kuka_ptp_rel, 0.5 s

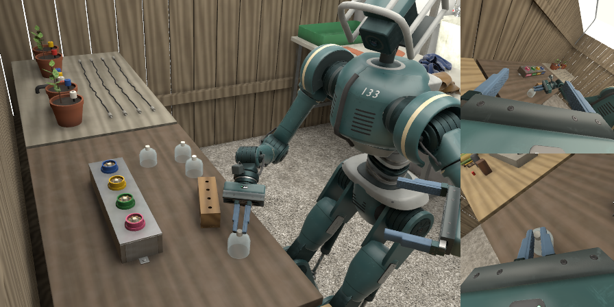R joints 24 9 -38 104 -144 61 -12, 484 68 74, 45 69 -57, 84 -55 -1, 14. L joints -9 53 55 103 -51 82 -28, 368 434 359, 63 -78 -7, -72 -61 32, 110. Torso joints 398. Base. Camera 925 881 825, -39 -78 -50, -90 42 4

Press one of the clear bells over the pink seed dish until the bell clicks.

R: PTP_REL {A1 5.14, A2 -0.53, A3 3.08, A4 -1.42, A5 0.06, A6 3.61, A7 3.13}
R: GRIP(7.7)
